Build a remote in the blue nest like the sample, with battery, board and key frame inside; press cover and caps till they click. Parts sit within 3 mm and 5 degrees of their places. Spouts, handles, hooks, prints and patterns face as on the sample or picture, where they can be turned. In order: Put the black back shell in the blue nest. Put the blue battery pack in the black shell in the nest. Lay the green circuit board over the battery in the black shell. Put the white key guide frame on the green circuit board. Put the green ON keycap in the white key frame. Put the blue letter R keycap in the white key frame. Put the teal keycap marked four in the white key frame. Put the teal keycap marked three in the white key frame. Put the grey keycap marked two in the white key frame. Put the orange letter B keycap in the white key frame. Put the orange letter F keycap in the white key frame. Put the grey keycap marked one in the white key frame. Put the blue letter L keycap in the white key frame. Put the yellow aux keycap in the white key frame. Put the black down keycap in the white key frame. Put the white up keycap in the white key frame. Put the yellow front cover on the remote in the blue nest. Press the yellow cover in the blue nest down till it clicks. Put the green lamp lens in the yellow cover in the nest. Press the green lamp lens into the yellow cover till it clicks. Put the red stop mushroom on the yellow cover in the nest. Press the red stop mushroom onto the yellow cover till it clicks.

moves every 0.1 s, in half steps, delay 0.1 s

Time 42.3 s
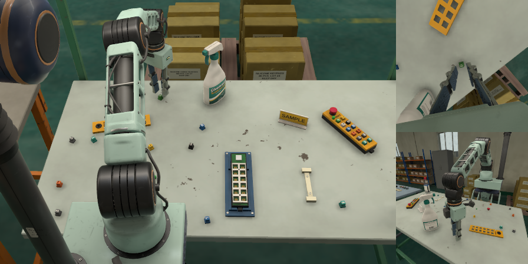C547 R458764544500600499416500555029e452655466

R500518500502500500500
R500512500
hold
hold
R500500500500500500480
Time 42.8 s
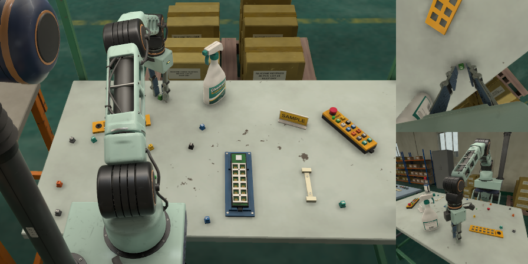C547 R458768544500600500416500555029e452657467

hold
hold
hold
hold
hold
R500480500500500500497
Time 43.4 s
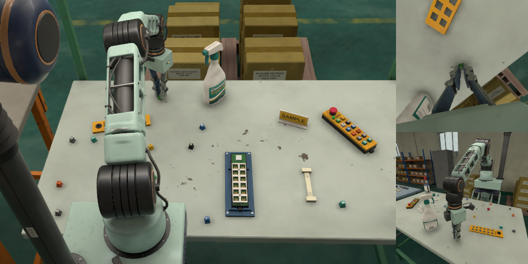C547 R458768544500600500416500555011e452657467

R502458498
R507434491500498500500
R515426480500494500500
R534436455500488500500
R553456428498484500500
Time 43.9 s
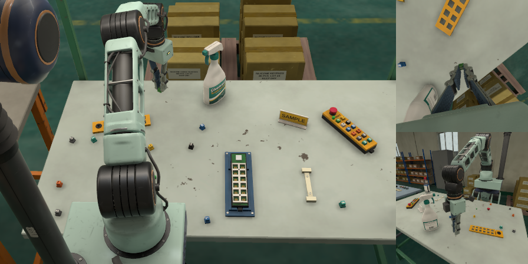C547 R459756542500600500415500553010e452647463

R562480413498484500500
R562496411498484500500
R564500410498484498500e526446458
R566500410498484498500e526452458
R564500410498484500500e533458459
